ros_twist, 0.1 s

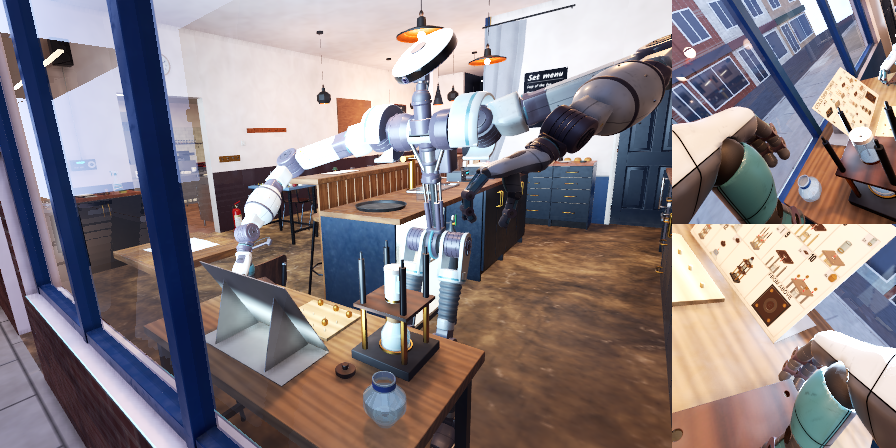R 539 -538 760, -6 -4 -100, 88 47 -7, 78, tips 21 5 153, 33 105 155, 9 102 154. L 486 394 1156, 19 -17 -97, -74 63 -26, 68, tips 21 -14 153, 34 -102 155, 9 -102 154. Base. Camera 1310 658 1338, -73 -65 -22, -65 76 -6

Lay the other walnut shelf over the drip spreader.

right_twist: {linear: {x: -0.001, y: -0.005, z: 0.010}, angular: {x: 0.17, y: -0.22, z: 0.00}}
right_gripper: {position: 0.063}
right_thumb: {thumb_x: 0.000, thumb_y: 0.000, thumb_z: 0.000}
right_index: {index_x: 0.000, index_y: 0.000, index_z: 0.000}
right_middle: {middle_x: 0.000, middle_y: 0.000, middle_z: 0.000}
left_twist: {linear: {x: 0.000, y: 0.000, z: 0.000}, angular: {x: 0.00, y: 0.00, z: 0.00}}
left_gripper: {position: 0.068}
left_thumb: {thumb_x: 0.000, thumb_y: 0.000, thumb_z: 0.000}
left_index: {index_x: 0.000, index_y: 0.000, index_z: 0.000}
left_middle: {middle_x: 0.000, middle_y: 0.000, middle_z: 0.000}
cmd_vel: {linear: {x: 0.000, y: 0.000}, angular: {z: 0.00}}
